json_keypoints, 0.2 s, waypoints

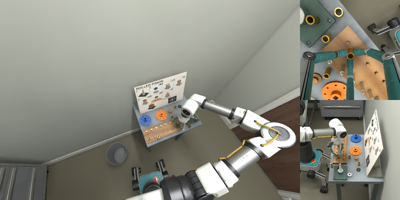R 431 -318 843, 0 0 -100, -43 90 0, 12, tips 0 -12 199, 12 7 199, -10 6 199. Base. Camera 194 -25 1724, 50 -12 -86, -24 -97 0
{"arm": {"points": [431.1, -317.5, 962.6, 437.8, -331.9, 842.6, 424.0, -303.2, 842.6], "thumb": [0.0, -12.0, 198.6], "index": [11.5, 6.6, 199.2], "middle": [-9.8, 6.1, 199.2]}, "base": [0.0, 0.0, 0.000]}

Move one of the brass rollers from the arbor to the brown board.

{"arm": {"points": [431.3, -317.3, 963.3, 437.9, -331.5, 843.3, 424.3, -303.3, 843.3], "thumb": [0.0, -13.0, 198.6], "index": [12.5, 6.6, 199.2], "middle": [-10.8, 6.1, 199.2]}}
